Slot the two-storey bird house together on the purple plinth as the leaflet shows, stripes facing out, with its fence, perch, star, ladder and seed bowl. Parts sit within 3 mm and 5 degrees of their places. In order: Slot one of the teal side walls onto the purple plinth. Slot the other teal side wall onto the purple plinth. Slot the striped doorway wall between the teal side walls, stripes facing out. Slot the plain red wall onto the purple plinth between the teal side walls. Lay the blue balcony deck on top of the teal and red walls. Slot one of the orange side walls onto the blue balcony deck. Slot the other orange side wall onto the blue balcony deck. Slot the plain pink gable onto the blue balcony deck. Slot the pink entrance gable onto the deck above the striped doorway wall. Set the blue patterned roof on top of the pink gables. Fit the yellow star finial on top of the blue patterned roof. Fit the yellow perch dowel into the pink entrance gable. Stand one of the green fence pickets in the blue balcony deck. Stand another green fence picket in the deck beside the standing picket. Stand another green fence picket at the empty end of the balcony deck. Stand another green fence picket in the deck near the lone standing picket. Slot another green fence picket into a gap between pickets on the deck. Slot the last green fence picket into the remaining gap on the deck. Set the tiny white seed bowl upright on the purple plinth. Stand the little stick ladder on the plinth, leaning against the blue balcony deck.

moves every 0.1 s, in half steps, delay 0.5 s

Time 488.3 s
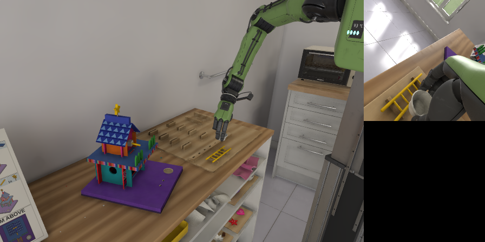C523 R542619491489599500467496406034t516521624i524570626m506569625r490541561e580508535

B500500557
B500500548
R502500502 B500500537
B500500526
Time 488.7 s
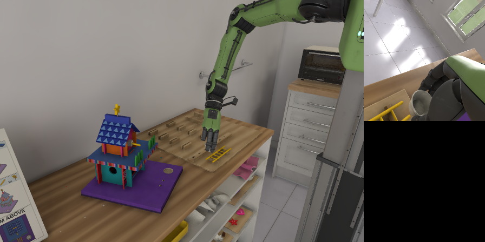C523 R529619467489599498489496401034t516521624i524570626m506569625r490541561e556508519

B500500514
R500500502
hold
hold
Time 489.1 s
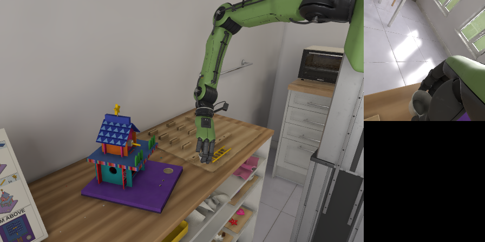C523 R523619448490599496507496400034t516521624i524570626m506569625r490541561e541508504

hold
hold
R476500505500508500500
R449502513502518498500
